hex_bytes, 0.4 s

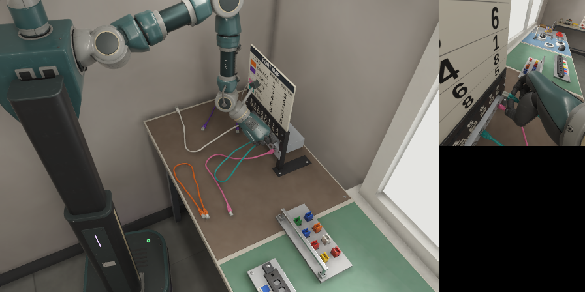R 174 929 907, 42 88 25, 56 -3 -83, 2, tips 18 34 107, 18 57 108, 6 45 63, -11 43 56, -23 42 50. Base. Camera 1908, 0 73 68, 100 0 0

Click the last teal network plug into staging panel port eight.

80D800811800800800FE7800800800800800800800800800800800800800800800800800800
